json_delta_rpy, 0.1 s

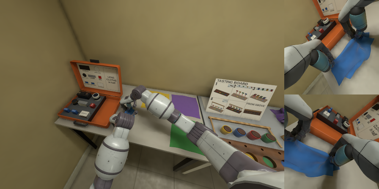R 651 82 841, -1 -1 -100, 39 92 -2, 0, tips 19 54 151, 29 69 155, 6 72 152. L 495 138 844, -1 0 -100, -65 -76 1, 0, tips 24 -55 150, 29 -73 154, 5 -65 153. Base. Head -5 45. Camera 143 -6 1524, 70 -6 -71, -9 -100 0

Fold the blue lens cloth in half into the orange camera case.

{"right": {"position": {"x": 1.6, "y": 6.1, "z": -4.3}}, "left": {"position": {"x": 2.0, "y": 6.1, "z": -3.9}}}
